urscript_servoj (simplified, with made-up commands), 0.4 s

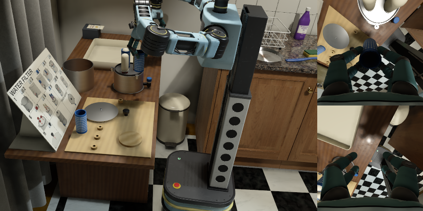R joints 88 78 -77 126 -84 100 19, 379 -297 1041, 1 0 -100, -87 -49 -1, 55, tips 18 -36 131, 19 36 131, -19 36 131, -19 -36 131. L joints 101 38 -87 113 -78 96 -61, 400 97 1065, 0 1 -100, -74 -68 0, 28, tips 19 22 130, 19 -22 131, -19 -21 131, -19 22 131. Torso joints 715. Base. Camera 193 1479 1681, 6 -84 -54, -99 -12 7
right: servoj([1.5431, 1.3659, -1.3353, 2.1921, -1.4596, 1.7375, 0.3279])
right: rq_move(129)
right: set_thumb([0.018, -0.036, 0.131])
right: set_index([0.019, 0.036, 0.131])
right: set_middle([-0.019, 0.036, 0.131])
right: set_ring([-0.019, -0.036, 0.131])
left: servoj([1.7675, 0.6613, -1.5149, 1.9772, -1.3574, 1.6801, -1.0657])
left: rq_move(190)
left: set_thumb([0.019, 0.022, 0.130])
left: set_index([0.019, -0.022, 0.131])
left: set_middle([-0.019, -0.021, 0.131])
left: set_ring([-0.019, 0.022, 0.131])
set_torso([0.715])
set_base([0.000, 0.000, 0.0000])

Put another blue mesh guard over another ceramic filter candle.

right: servoj([1.5418, 1.3684, -1.3358, 2.1937, -1.4595, 1.7342, 0.3270])
right: rq_move(128)
right: set_thumb([0.018, -0.035, 0.131])
left: servoj([1.8516, 0.2156, -1.4718, 1.5220, -1.3061, 1.7415, -1.0645])
left: rq_move(224)
left: set_thumb([0.019, 0.014, 0.128])
left: set_index([0.019, -0.007, 0.126])
left: set_middle([-0.019, -0.007, 0.126])
left: set_ring([-0.019, 0.005, 0.126])
